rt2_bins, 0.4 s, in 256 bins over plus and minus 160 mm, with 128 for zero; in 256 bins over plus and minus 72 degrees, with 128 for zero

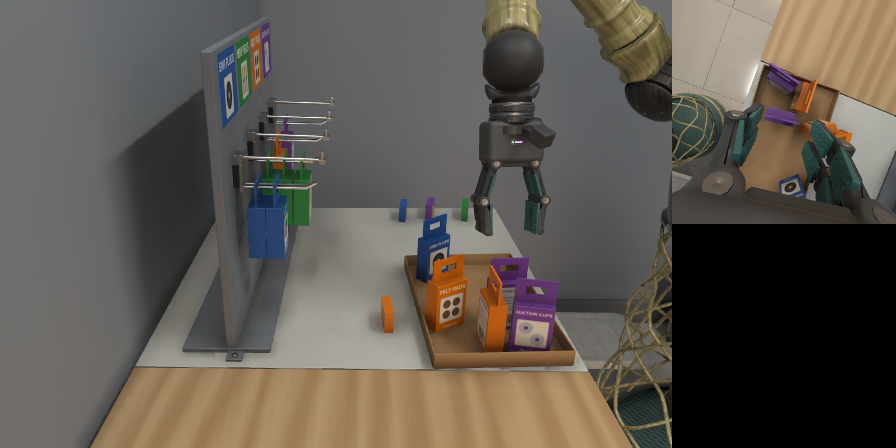R 735 -62 173, 13 21 -97, 85 -52 0, 62. Camera 1418 490 522, -52 -76 -38, -83 56 -1

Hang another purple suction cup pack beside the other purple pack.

0 128 129 125 128 128 129 115
